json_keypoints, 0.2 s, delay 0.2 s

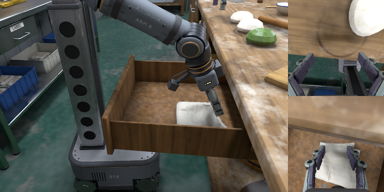R 371 -371 703, 42 16 -89, 7 -99 -15, 57. L 532 216 855, 0 0 -100, 0 -100 0, 106. Camera 164 -908 1079, 0 84 -54, 100 -1 -3
{"right": {"points": [320.6, -390.8, 810.5, 368.4, -333.2, 709.0, 373.4, -409.6, 697.6]}, "left": {"points": [532.1, 215.7, 974.6, 531.8, 153.0, 854.5, 531.9, 279.0, 854.7]}}

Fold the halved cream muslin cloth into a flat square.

{"right": {"points": [329.7, -392.0, 781.7, 380.4, -328.6, 685.3, 389.5, -404.2, 671.4]}, "left": {"points": [532.0, 216.0, 974.5, 531.8, 153.2, 854.4, 532.0, 279.2, 854.5]}}
